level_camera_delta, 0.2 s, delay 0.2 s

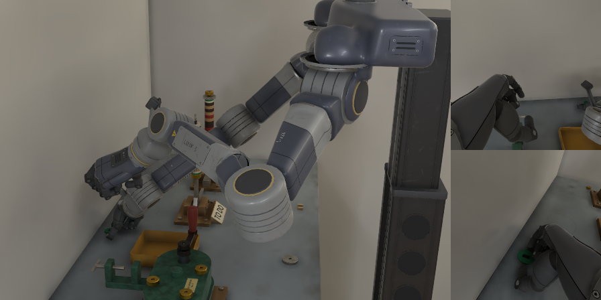R -303 784 1491, -50 86 1, 2 0 100, 24, tips 16 20 107, 17 74 107, 7 44 74, -10 40 66, -21 39 59. L -228 529 1205, -8 86 50, 99 0 16, 24, tips 16 -19 106, 17 -74 108, 7 -43 74, -10 -40 66, -21 -39 59. Base. Camera 782, 0 34 94, 100 -1 0

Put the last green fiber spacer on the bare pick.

R500501500500500500494t501503500i500495501m500500500r500500500l499500500 L500500500500500500501t500500500i500499500m500500500r500499499l500500500 B500500500
